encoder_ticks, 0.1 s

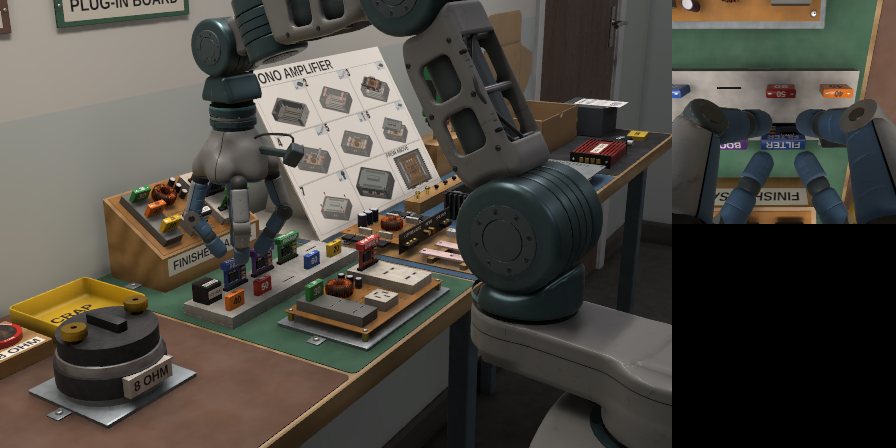R joints 15 -4 22 90 -1 68 -49, 628 -113 81, 1 1 -100, 77 63 1, 35, tips 0 -27 157, 27 0 158, 0 27 157, -27 0 157. Torso joints 526. Base. Camera 12 727 450, 46 -83 -32, -88 -48 -2
2213,2000,2303,3067,2037,2819,1494,35,0,-27,157,27,0,158,0,27,157,-27,0,157,526,0,0,2048

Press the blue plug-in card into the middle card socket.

2212,2001,2333,3045,2038,2810,1494,35,0,-27,156,27,0,157,0,27,157,-27,0,157,526,0,0,2048
